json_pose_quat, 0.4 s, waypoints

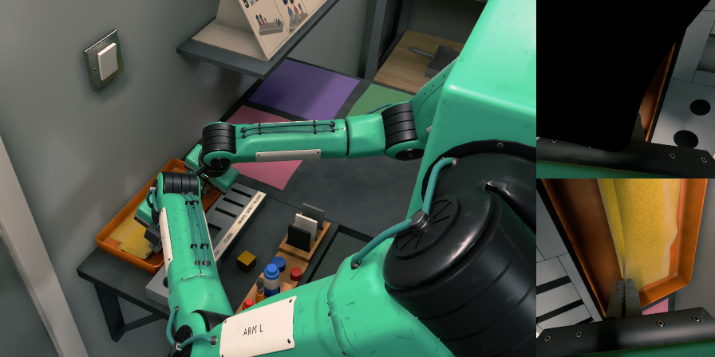R 647 -211 27, 35 -20 -92, 93 0 36, 3. L 645 -18 28, 36 -1 -93, -93 1 -36, 2. Base. Camera 104 549 947, 32 -65 -69, -89 -46 2
{"right": {"position": [0.647, -0.211, 0.027], "rotation": [0.195, 0.705, 0.679, 0.059], "gripper": 0.003}, "left": {"position": [0.645, -0.018, 0.028], "rotation": [0.128, -0.690, 0.700, -0.132], "gripper": 0.002}, "base": [0.000, 0.000, 0.000]}

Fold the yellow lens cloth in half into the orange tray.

{"right": {"position": [0.649, -0.211, 0.083], "rotation": [0.210, 0.703, 0.676, 0.070], "gripper": 0.004}, "left": {"position": [0.646, -0.017, 0.085], "rotation": [0.140, -0.687, 0.698, -0.144], "gripper": 0.000}}
